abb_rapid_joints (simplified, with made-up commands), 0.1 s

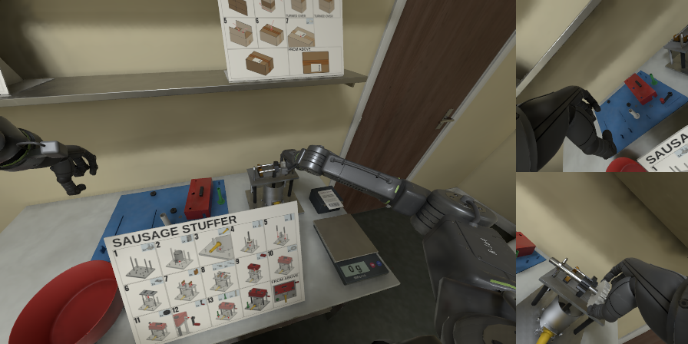R joints 62 55 -66 102 34 -53 56, 633 -242 303, 32 6 -95, 95 1 32, 26, tips 13 14 104, 11 67 105, 6 38 53, -9 36 47, -19 35 43. L joints 127 68 -107 118 82 -75 52, 494 270 465, -1 0 -100, -100 0 1, 22, tips 13 -15 91, 14 -63 91, 6 -36 62, -8 -34 55, -18 -33 50. Torso joints 850. Base. Head -13 40. Camera 137 -20 730, 74 -18 -64, -23 -97 0
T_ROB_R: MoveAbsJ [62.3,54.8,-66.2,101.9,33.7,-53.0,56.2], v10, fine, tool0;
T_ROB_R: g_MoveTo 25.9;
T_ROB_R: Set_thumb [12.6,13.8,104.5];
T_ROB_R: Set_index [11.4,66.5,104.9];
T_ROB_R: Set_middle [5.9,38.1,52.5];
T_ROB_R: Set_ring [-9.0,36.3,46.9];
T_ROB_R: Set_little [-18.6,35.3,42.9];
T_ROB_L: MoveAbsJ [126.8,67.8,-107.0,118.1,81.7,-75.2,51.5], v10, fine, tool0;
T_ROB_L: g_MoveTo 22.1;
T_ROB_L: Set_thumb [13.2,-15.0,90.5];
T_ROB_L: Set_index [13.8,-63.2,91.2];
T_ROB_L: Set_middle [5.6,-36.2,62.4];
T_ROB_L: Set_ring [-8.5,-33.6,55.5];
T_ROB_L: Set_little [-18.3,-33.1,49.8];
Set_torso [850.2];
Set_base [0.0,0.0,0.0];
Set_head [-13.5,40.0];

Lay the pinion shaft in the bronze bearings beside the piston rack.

T_ROB_R: MoveAbsJ [62.8,53.3,-66.1,97.5,33.9,-50.0,54.3], v200, fine, tool0;
T_ROB_R: g_MoveTo 10.7;
T_ROB_R: Set_thumb [16.6,52.9,89.3];
T_ROB_R: Set_index [18.5,27.3,90.1];
T_ROB_R: Set_middle [5.8,38.1,52.5];
T_ROB_R: Set_ring [-9.1,36.4,46.5];
T_ROB_R: Set_little [-18.3,35.4,43.0];
T_ROB_L: MoveAbsJ [126.8,67.7,-107.0,118.1,81.7,-75.1,51.5], v10, fine, tool0;
T_ROB_L: g_MoveTo 22.6;
T_ROB_L: Set_thumb [13.3,-14.2,90.8];
T_ROB_L: Set_index [13.9,-63.7,91.1];
T_ROB_L: Set_middle [5.2,-36.6,63.0];
T_ROB_L: Set_ring [-8.5,-33.6,55.2];
T_ROB_L: Set_little [-18.2,-33.1,49.9];
Set_base [0.0,-0.2,0.0];
